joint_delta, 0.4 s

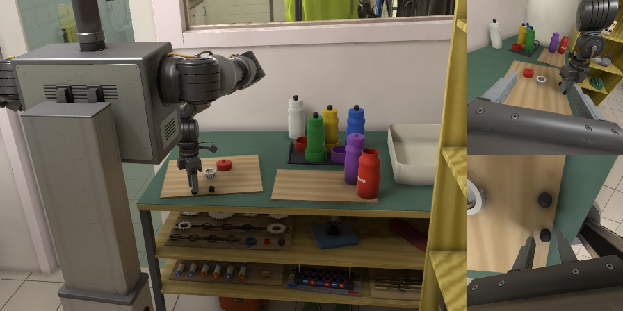R joints 81 9 -121 110 -62 -19 64, 379 -94 39, 0 -1 -100, -82 -58 1, 37. L joints 69 53 -116 108 15 21 -121, 470 121 201, 18 -97 -18, -98 -19 0, 96. Torso joints 923. Base. Camera -1033 -645 830, 88 25 -41, 24 -97 -7

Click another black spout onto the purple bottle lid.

R481503494480514488477466 L500500500499500501500500 B500500500
